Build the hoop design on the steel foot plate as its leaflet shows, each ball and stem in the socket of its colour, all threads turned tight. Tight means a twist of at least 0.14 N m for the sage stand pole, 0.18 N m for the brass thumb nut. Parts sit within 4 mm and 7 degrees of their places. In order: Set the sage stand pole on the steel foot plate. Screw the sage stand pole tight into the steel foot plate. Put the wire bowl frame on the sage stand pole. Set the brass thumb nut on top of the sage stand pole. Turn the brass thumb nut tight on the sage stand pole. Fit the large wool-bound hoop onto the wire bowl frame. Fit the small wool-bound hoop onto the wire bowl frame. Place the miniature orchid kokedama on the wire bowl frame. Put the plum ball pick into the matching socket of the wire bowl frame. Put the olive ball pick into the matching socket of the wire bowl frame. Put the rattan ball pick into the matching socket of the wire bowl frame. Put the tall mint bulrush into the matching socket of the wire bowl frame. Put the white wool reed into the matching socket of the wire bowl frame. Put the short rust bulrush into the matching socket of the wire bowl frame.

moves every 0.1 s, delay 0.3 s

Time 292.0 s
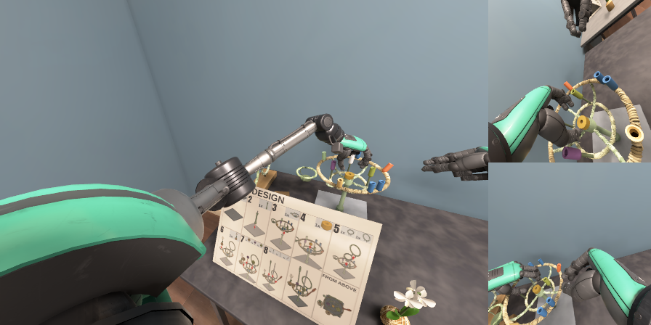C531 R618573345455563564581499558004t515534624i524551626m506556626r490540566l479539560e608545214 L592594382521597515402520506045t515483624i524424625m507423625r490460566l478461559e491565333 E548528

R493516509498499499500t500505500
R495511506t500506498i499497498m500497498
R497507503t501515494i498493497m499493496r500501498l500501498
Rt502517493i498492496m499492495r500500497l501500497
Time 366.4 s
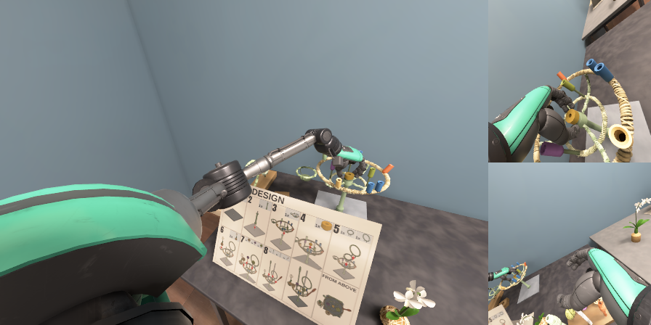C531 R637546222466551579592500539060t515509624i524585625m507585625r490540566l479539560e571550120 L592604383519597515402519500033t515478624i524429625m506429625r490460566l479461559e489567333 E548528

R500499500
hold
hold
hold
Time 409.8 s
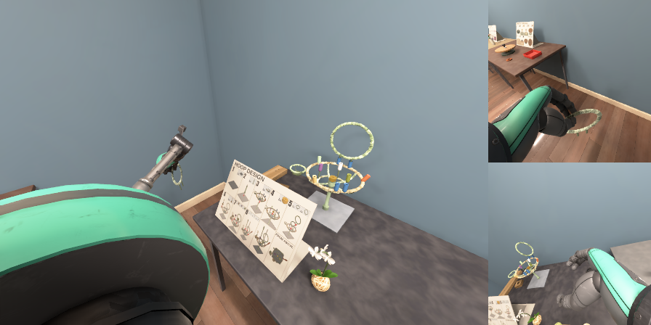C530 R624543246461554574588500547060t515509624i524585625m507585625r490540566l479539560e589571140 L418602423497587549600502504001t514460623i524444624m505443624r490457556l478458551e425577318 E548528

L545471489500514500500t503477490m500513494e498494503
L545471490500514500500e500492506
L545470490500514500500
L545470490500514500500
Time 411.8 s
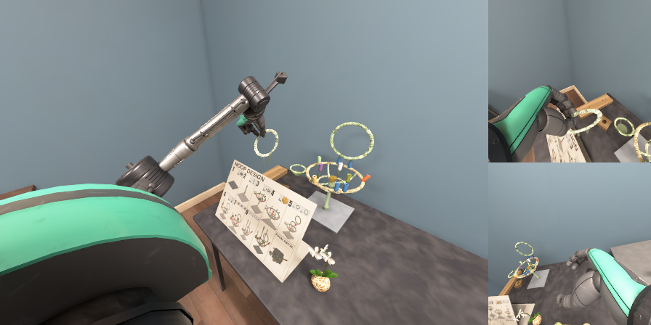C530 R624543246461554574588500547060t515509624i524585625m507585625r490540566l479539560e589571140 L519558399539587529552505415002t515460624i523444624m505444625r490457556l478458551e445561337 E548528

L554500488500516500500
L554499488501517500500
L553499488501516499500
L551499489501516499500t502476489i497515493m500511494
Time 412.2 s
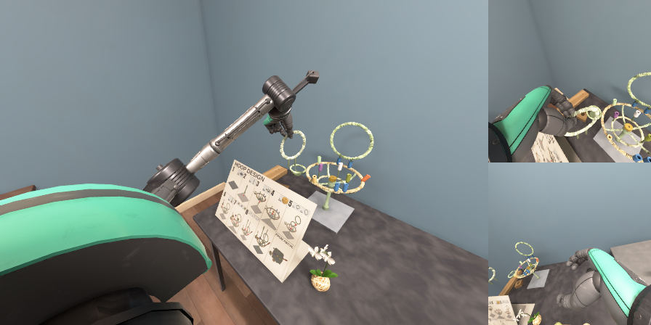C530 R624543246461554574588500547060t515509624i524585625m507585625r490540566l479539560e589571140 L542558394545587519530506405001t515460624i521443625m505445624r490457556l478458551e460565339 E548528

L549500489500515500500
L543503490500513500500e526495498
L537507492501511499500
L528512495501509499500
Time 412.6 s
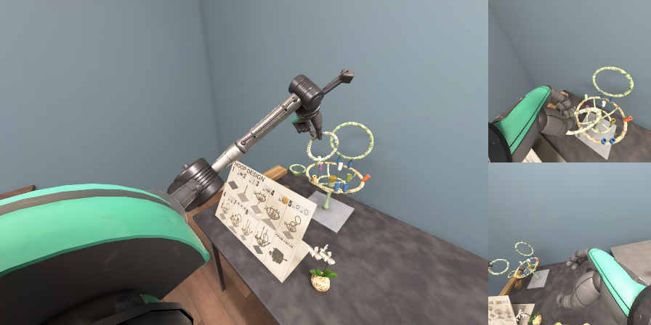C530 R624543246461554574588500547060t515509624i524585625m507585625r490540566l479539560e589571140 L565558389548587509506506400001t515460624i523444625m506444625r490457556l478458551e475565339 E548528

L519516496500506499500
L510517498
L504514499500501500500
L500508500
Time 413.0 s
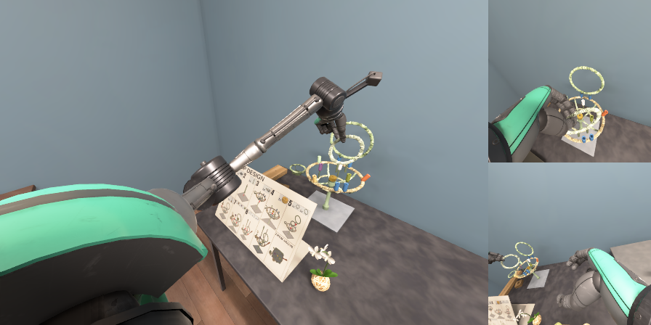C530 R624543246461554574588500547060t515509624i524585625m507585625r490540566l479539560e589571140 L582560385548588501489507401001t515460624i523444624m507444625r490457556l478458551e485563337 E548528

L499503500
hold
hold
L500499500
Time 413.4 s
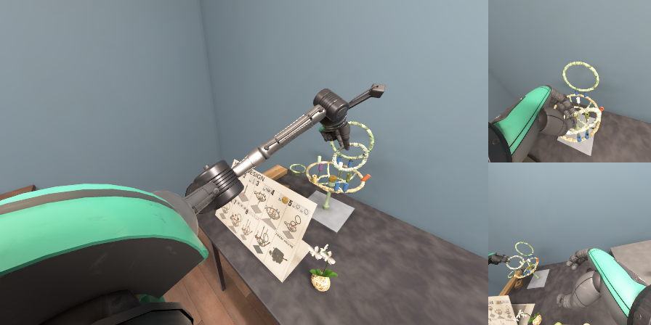C530 R624543246461554574588500547060t515509624i524585625m507585625r490540566l479539560e589571140 L585566384548588499486507401001t515460624i523444624m507444625r490457556l478458551e486566336 E548528

hold
L500502501500501500500
L500507502500502500500
L501510504499503499500
L501510504499503499500
L500508503500502500500
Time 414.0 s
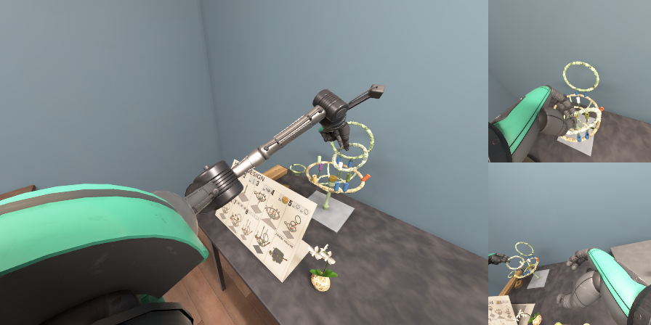C530 R624543246461554574588500547060t515509624i524585625m507585625r490540566l479539560e589571140 L585567384548588499485507401001t515460624i523444624m507444625r490457556l478458551e485566336 E548528

hold
hold
hold
hold
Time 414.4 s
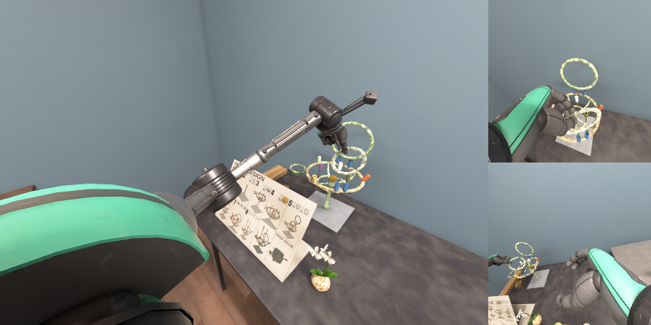C530 R624543246461554574588500547060t515509624i524585625m507585625r490540566l479539560e589571140 L585571386549587496482506402001t515460624i523444624m507444625r490457556l478458551e485568336 E548528

hold
L499500499
hold
hold
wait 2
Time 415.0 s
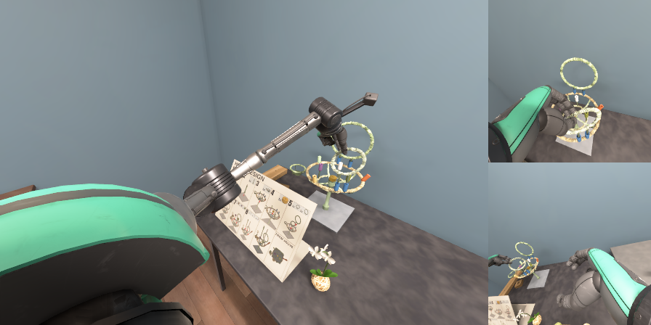C530 R624543246461554574588500547060t515509624i524585625m507585625r490540566l479539560e589571140 L585571385548587497482506402001t515460624i523444624m507444625r490457556l478458551e484568336 E548528

L501500501500501501500
L501502501
L501503500500501500500
L500504500500501500500t501476489i498514494m499510495
L500504500
L500505500
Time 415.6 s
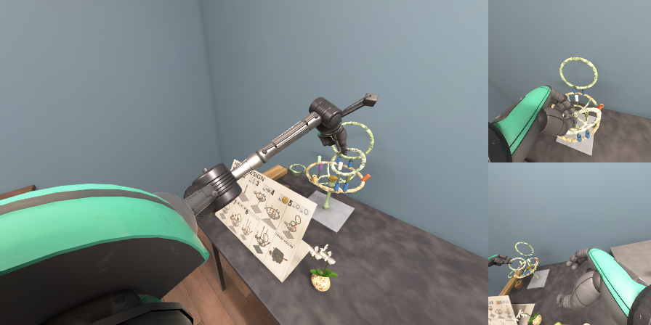C530 R624543246461554574588500547060t515509624i524585625m507585625r490540566l479539560e589571140 L585572386547588496481506402001t515460624i523444624m507444625r490457556l478458551e485568336 E548528

L500506500
L500505500
L500505500
L500505500
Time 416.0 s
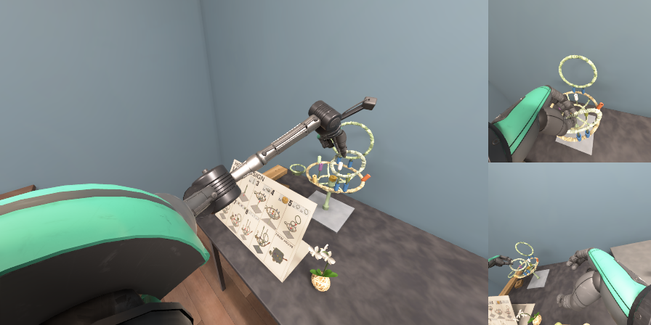C530 R624543246461554574588500547060t515509624i524585625m507585625r490540566l479539560e589571140 L585574386547588496480506402001t515460624i523444624m507444625r490457556l478458551e484568336 E548528

L499505500
L499505500
L500505500
L500505500
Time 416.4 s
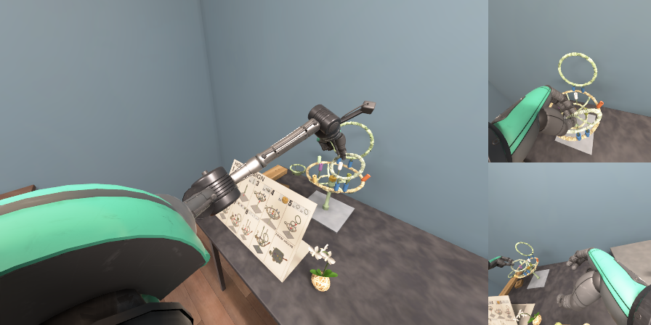C530 R624543246461554574588500547060t515509624i524585625m507585625r490540566l479539560e589571140 L585576386547588496480506402001t515460624i523444624m507444625r490457556l478458551e484570335 E548528

L500505500
L500503500
Lt503477489m498512494
hold
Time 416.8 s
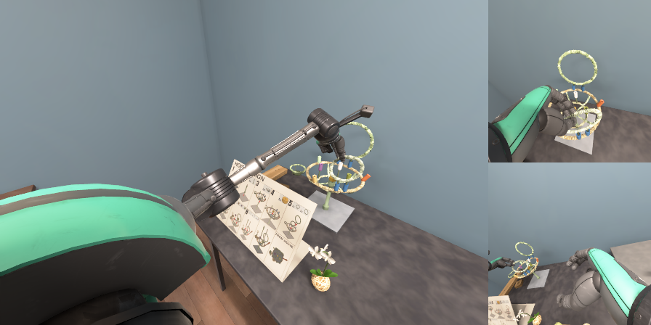C530 R624543246461554574588500547060t515509624i524585625m507585625r490540566l479539560e589571140 L585579386547588496480506402001t515460624i523444624m507444625r490457556l478458551e483571335 E548528

hold
E491505
E468520
E439539
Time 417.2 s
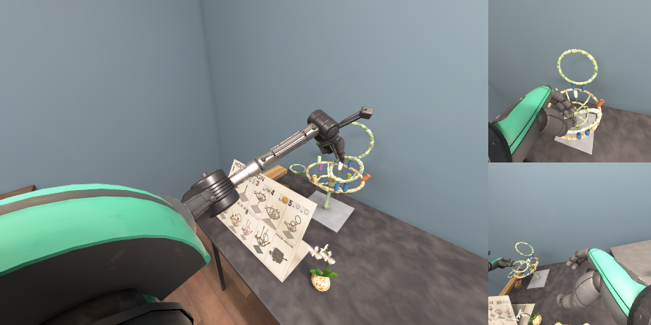C530 R624543246461554574588500547060t515509624i524585625m507585625r490540566l479539560e589571140 L585579386547588496480506402001t515460624i523444624m506444625r490457556l478458551e483571335 E548528

E419552
E420551
E443536
hold
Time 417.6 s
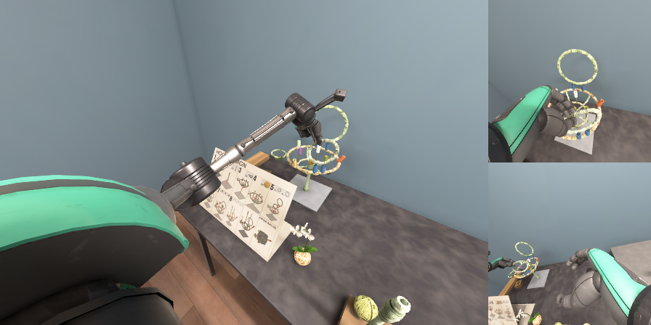C536 R620541264450554567580500560060t515509624i524585625m507585625r490540566l479539560e602569154 L561577397548588503495506400001t515460623i523444624m506444625r490457556l478458551e467569331 E540533

hold
hold
hold
hold
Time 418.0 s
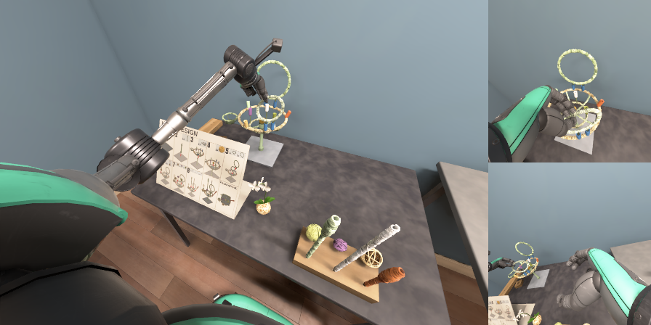C545 R609537292435554554564500577060t515509624i524585625m507585625r490540566l479539560e617566181 L519574406546588514518506402001t515460623i523444624m506444625r490457556l478458551e444566321 E526542

hold
Lt502481492i498511495m500510495
Lt501493498i499504499m500504499
Lt500501500i500499500m500499500
Lt500501500
Lt500501500i500498500m499498500
Lt500501500i500498500m500498500
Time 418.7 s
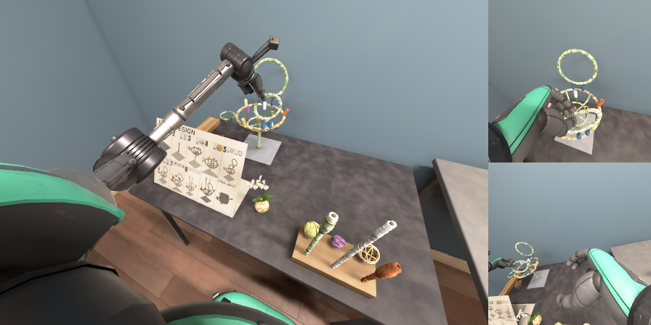C545 R608537293435554553563500578060t515509624i524585625m507585625r490540566l479539560e617565181 L518574407545588514519506402002t515461624i523444624m507444625r490457556l478458551e444565320 E526542

Lt500505500i500495500m500495500r500500501l500500501
Lt500513500i500487500m500489500r500501502
Lt500517500i500484500m500485500r500502506l501502505
Lt500519500i500481500m500482500r500501504l500501503
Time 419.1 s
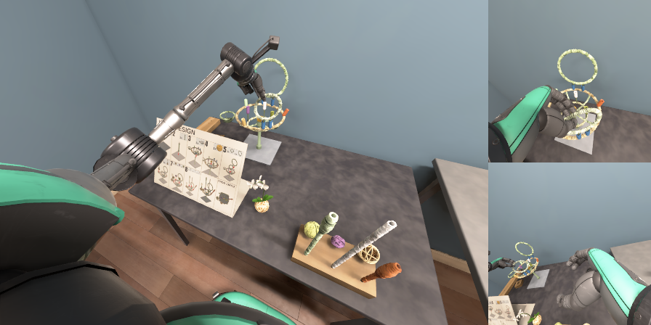C545 R608537293435554553563500578060t515509624i524585625m507585625r490540566l479539560e617565181 L518574407545588514519506402007t515464624i523441625m506441625r490457556l478458551e444565320 E526542

Lt500519500i500482500m500482500l501502506
Lt500519500i500482500m500482500r500502503
Li500488500r500502504
Li500495500m500493500l500500502
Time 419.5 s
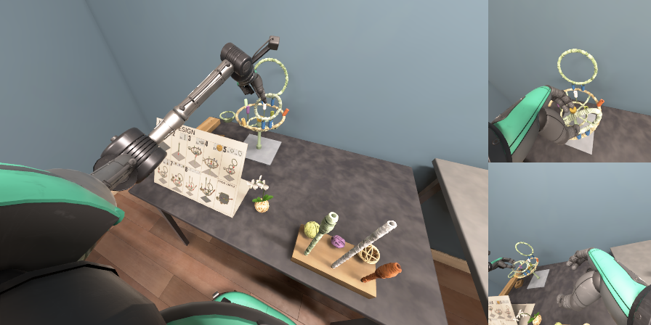C545 R608537293435554553563500578060t515509624i524585625m507585625r490540566l479539560e617565181 L518574407545588514519506402039t515479624i523425625m506426625r490459561l478460555e444565320 E526542

Lr500500502
Lr500499501
Lr500499501
L499499499
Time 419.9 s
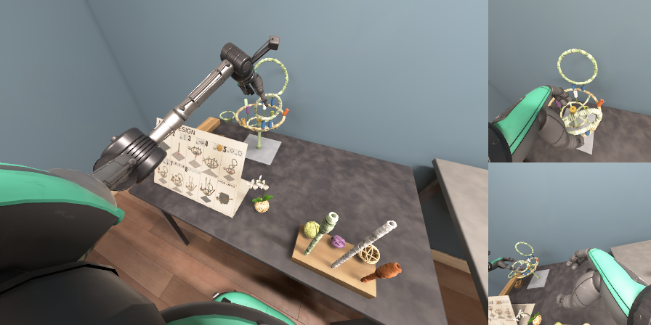C545 R608537293435554553563500578060t515509624i524585625m507585625r490540566l479539560e617565181 L518574407545588514519506402075t515498624i524407625m506409625r490461564l479461559e444565320 E526542

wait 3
L499499500
L499498500
L496493499
L493486497
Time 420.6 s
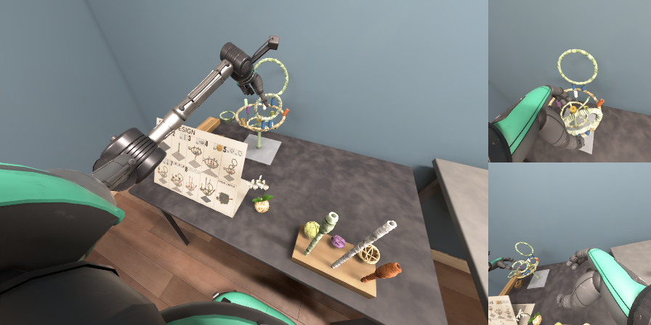C545 R608537293435554553563500578060t515509624i524585625m507585625r490540566l479539560e617565181 L518574406545588514519506402076t515499624i524408625m506408625r490460566l478461560e444565320 E526542

L488478494e489491501
L485473488
L484481473500498498500
L488496456500496497500
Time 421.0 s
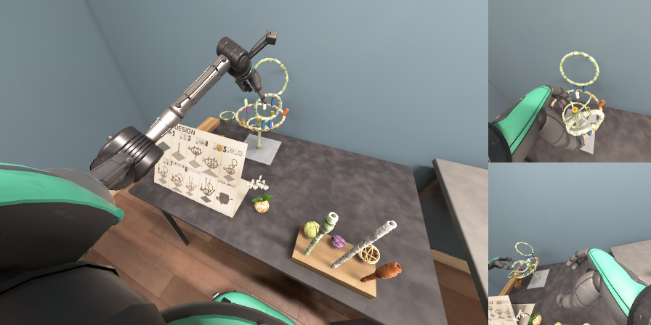C545 R608537293435554553563500578060t515509624i524585625m507585625r490540566l479539560e617566181 L516570406545588515519506402076t515499624i524408625m506408625r490460566l478461560e442565320 E526542

L493501450501493495500
L498500450501490493500
L500508450500489494500
L501520450498489497500e487512487
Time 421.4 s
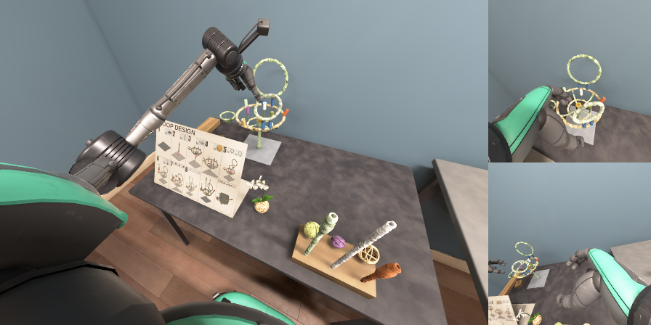C545 R608538293435554553563500578060t515509624i524585625m507585625r490540566l479539560e617566181 L510564392548586518524507403076t515499624i524408625m506408625r490460566l478461560e433565318 E526542

L500527450498489499500
L500528450498489499500
L500532452498490500500
L501535454498489500500
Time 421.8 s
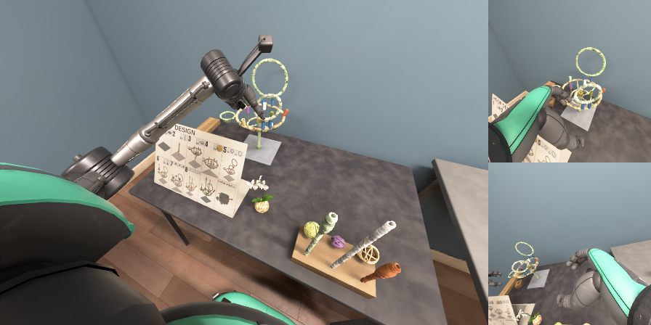C545 R608538293435554553563500578060t515509624i524585625m507585625r490540566l479539560e617566182 L510569371550583526539505408076t515499624i524408625m506408625r490460566l478461560e426571312 E526542

L501539458498489499500
L502543462499488499500e505520486
L503547467499488499500e507520485
L503550473500488499500e508522483
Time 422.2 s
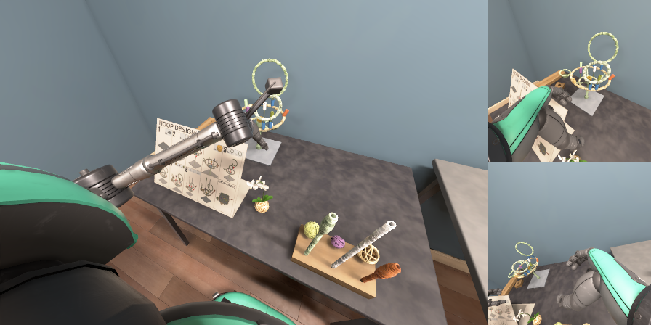C545 R608538293435554553563500578060t515509624i524585625m507585625r490540566l479539560e617566182 L510582352547582533554503416076t515499624i524408625m506408625r490460566l478461560e425578306 E526542

L504553479500488498500e509522481
L504554483501488498500e510521480
L504553486501488498500e511518481
L504552489501489498500
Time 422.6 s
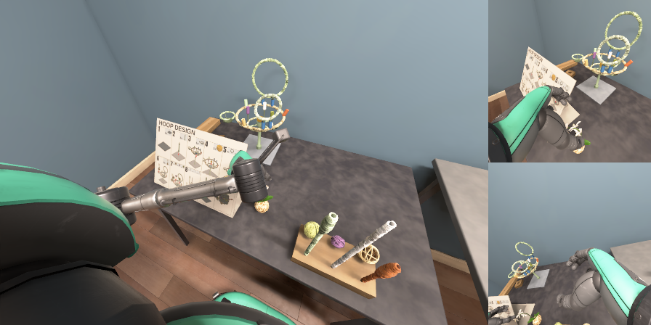C545 R608537293435554553563500578060t515509624i524585625m507585625r490540566l479539560e617565181 L511603339542581540568502426076t515499624i524408625m506408625r490460566l478461560e427587299 E526542

L505547492501491499500e513519476
L505541495500493499500e513520471
L504534499500495499500e512517473
L504529501500497499500
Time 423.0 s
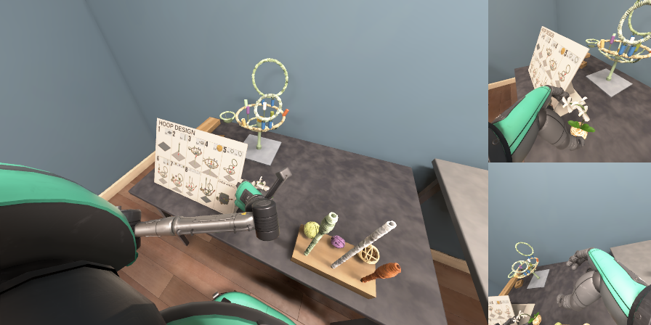C545 R608537293435554553563500578060t515509624i524585625m507585625r490540566l479539560e617566181 L513625334537579548579501439076t515499624i524408625m506408625r490460566l478461560e431595291 E526542

L504521503500498500500
L503515504500499500500
L502508503
hold
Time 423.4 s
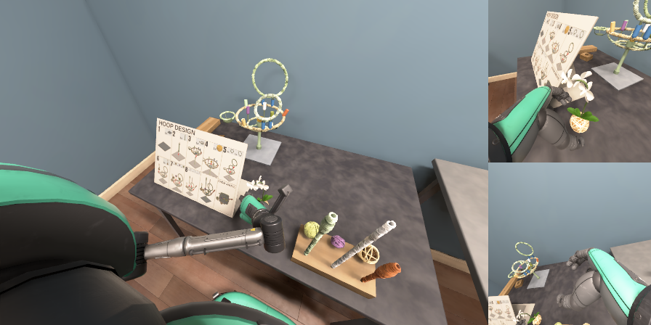C545 R608538293435554553563500578060t515509624i524585625m507585625r490540566l479539560e617566182 L515639334534579551583500444076t515499624i524408625m506408625r490460566l478461560e436602281 E526542

hold
L498504503t500497500i500503500m500502500
L498509506t500495501
L499514509t500488501i500506501m500505500r500500498l501500498
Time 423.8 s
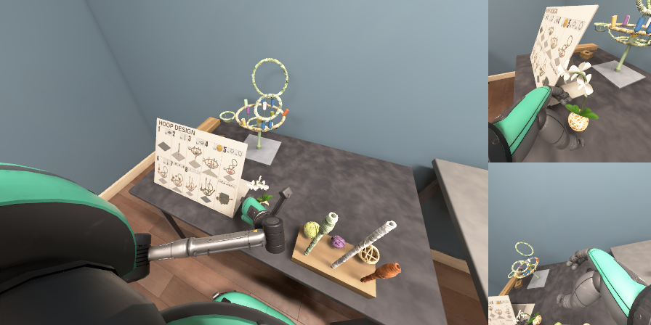C545 R608538293435554553563500578060t515509624i524585625m507585625r490540566l479539560e617566181 L515642335534579551583500445076t515499624i524408625m506408625r490460566l478461560e438603280 E526542

L502516510t500498500i500502500m500501500r500500501l501500500
L504515509t500502499i500499500r500500501
L505512508i500498500m500499500l500500501
L504509506t500503500
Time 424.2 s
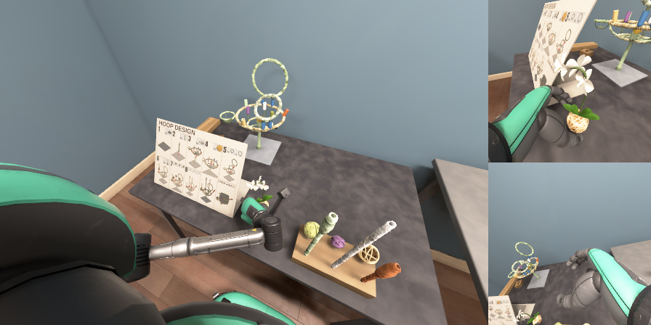C545 R608537293435554553563500578060t515509624i524585625m507585625r490540566l479539560e617566181 L515647338534579551583500445065t515491625i523412626m506411625r490460565l479461559e438603280 E526542

L503506504
L501503502
hold
hold
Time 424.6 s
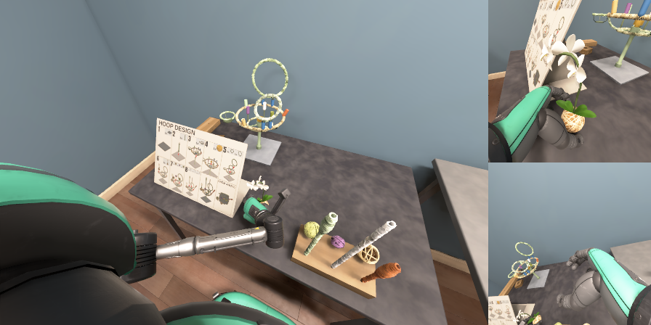C545 R608538293435554553563500578060t515509624i524585625m507585625r490540566l479539560e617566181 L517652341534579551583500445070t515495624i524411626m506411625r490460566l479461560e441603280 E526542

hold
Lt500498500i500502500m500503500
Lt500492500i500507500m500508500
Lt500489500i500511500m500512500
Lt500494500i500506500m500506500
Lt500496500r500500499l500500499
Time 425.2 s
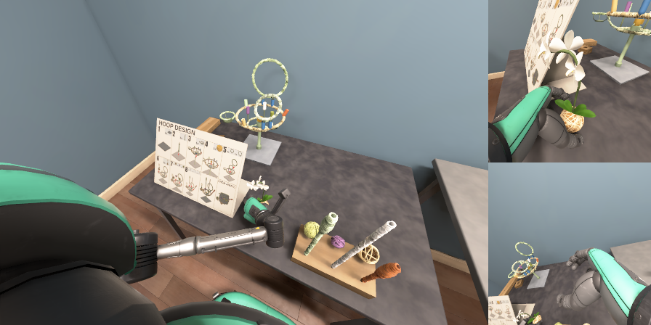C545 R608538293435554553563500578060t515509624i524585625m507585625r490540566l479539560e617566181 L517652341534579551583500445068t515495625i524412626m506412625r490460566l479461560e442603280 E526542

Lt500501500i500502500m500502500r500500499l501500500
Lt500497500i500504500m500503500r500500499l501500500
Li500502500
Lt501489499i500505500m500505499r500500498l500500498
Lt501483498i499507499m500508498r500500497
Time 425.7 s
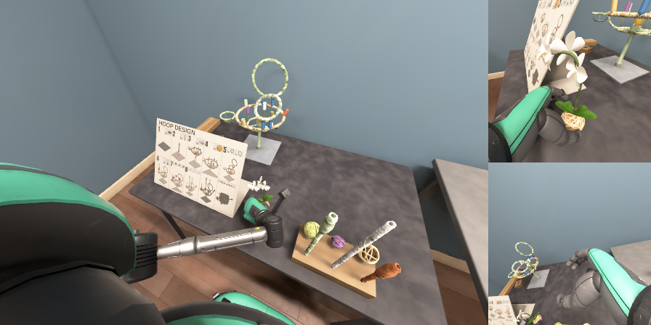C545 R608538293435554553563500578060t515509624i524585625m507585625r490540566l479539560e617566181 L517652341534579551583500445051t515487625i524420626m506421626r490460566l479461559e442603280 E526542

Lt501484497m500509497l500500497
Li500507499m500510498r500500497
Lt500490498i500505499m500508499r500500497l501499498
Lt499493499i500503499m500506499l501499498
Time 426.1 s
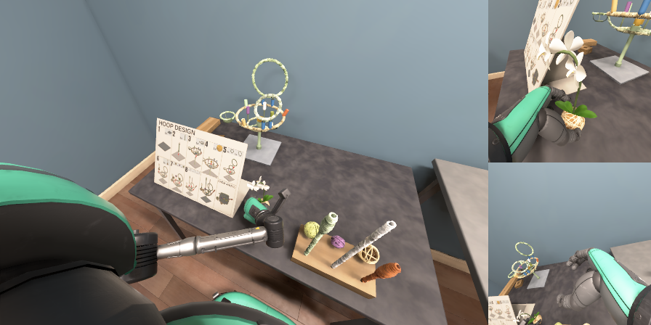C545 R608538293435554553563500578060t515509624i524585625m507585625r490540566l479539560e617566181 L517652341534579551583500444045t516483625i523424626m506422625r490460563l479461558e442603280 E526542

Lt499495499m500505499r500500497l500499498
L500498500t499496500i500501500m500504499r500499498l500500498
L500491500i500500501r500498499l500500499
L500482500t500495500r500499501l500500501e497497505
L498472498500501500500t501497500m500503500e493496507
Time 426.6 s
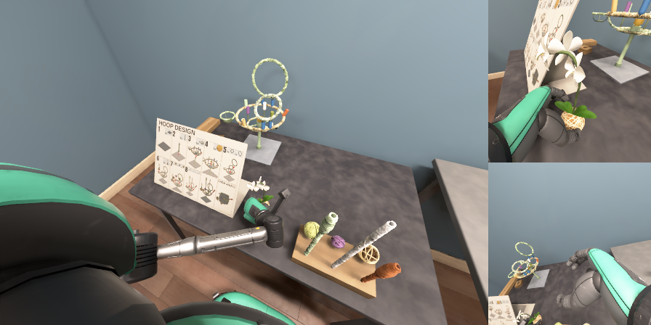C545 R608538293435554553563500578060t515509624i524585625m507585625r490540566l479539560e617566181 L517652341534579551583500445046t515485624i524425625m506422625r490460560l479460555e442603280 E526542

L496464496500503501500i500500499m500499500r499500502l500500502e489495507
L493456494500504501500t500502500i500499499m500497500r499500504l500500503e485493507
L492452493499506501500m500497500l500500503e484491508
L494468495t500502500
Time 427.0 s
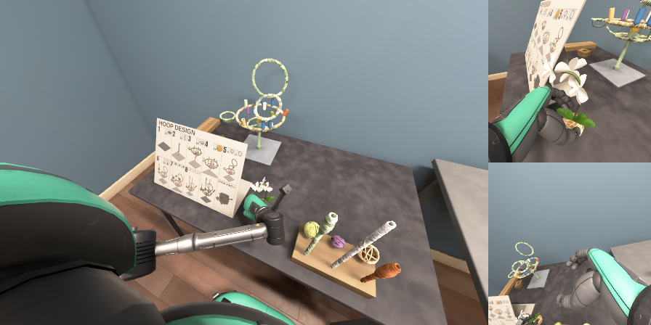C545 R608538293435554553563500578060t515509624i524585625m507585625r490540566l479539560e617566181 L517645341535579551583500444040t515481624i524425626m506426625r490459560l479460555e440602282 E526542

L498488498r500500502l500500501
Ll500501501
hold
Rt500499500i500501500m500501500 L500500500t500502500i500498500m500499500r500501501
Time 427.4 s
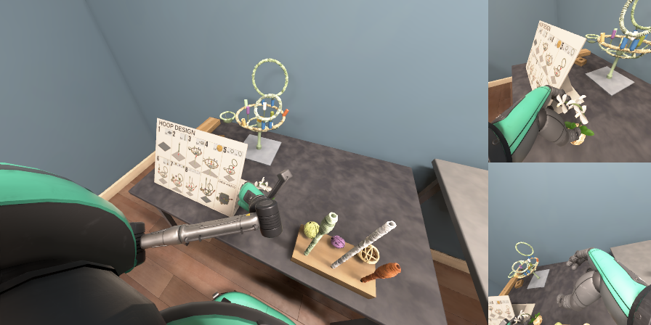C545 R608538293435554553563500578060t515509624i524585625m507585625r490540566l479539560e617566182 L514628338537580548579500439044t515483624i524424625m506423625r490459564l478460558e434599285 E526542

Rt500493500i500506500m500506500 Lt500507500i500493500m500493500l501500501
Rt500492500i500508500m500508500 Lt500512500i500488500m500488500
Ri500506500 Lt500514500i500486500m500486500
hold
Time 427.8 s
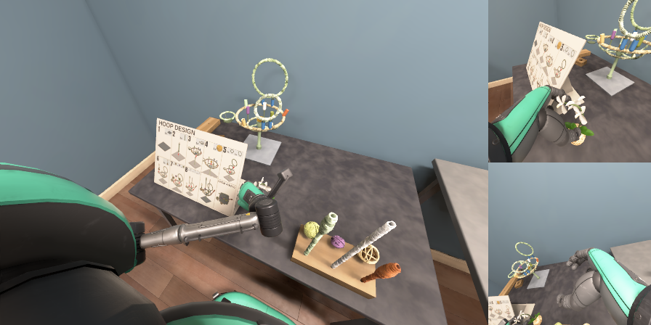C545 R608538293435554553563500578060t515509624i524585625m507585625r490540566l479539560e617566181 L514628338537580548579501439045t515483624i524423625m506423625r490459565l478461559e434599285 E526542

hold
hold
hold
hold
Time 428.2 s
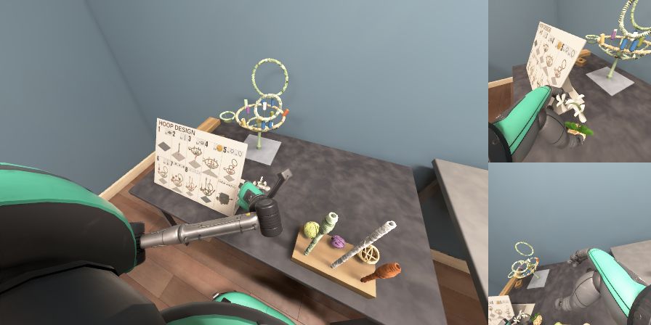C545 R608538293435554553563500578075t515502624i524592625m507592625r490540566l479539560e617566181 L514628338537580548579501439073t515497624i524409625m506409625r490460566l479461560e434599285 E526542

R500499500 L499499499
hold
R499499499
R499499499 L499500500
L499500499
R500499500
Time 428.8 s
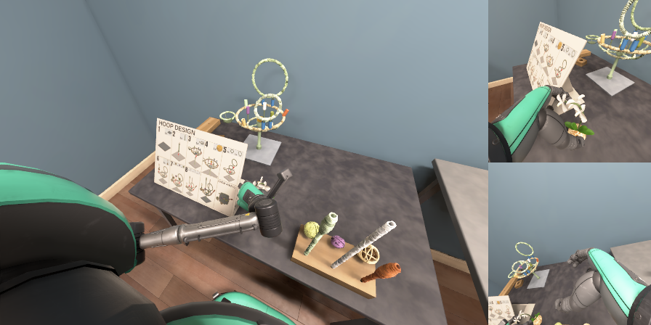C545 R608537293435554553563500578076t515501624i524592625m507593625r490540566l479539560e617566182 L514628338537580548579501439076t515499624i524408625m506408625r490460566l479461560e434599285 E526542

hold
R499499499 L499500499
R498495497 L495500497
R497490494 L490500493
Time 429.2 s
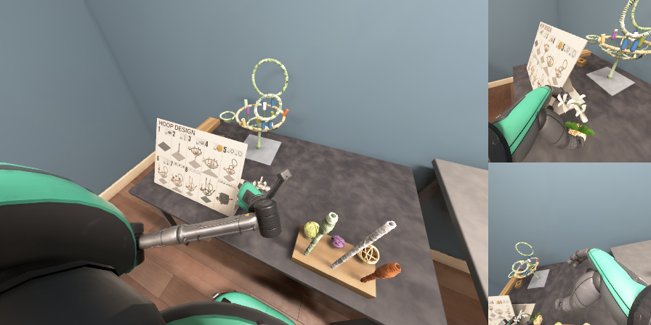C545 R608537292435554553563500578076t515501624i524592625m507593625r490540566l479539560e617566182 L514628338537580548579501439076t515499624i524408625m506408625r490460566l479461560e434599285 E526542

R494483490 L483499487
R490476486 L475499481
R488469482 L469495484497501501500
R487464479 L466489492494502501500e466481501
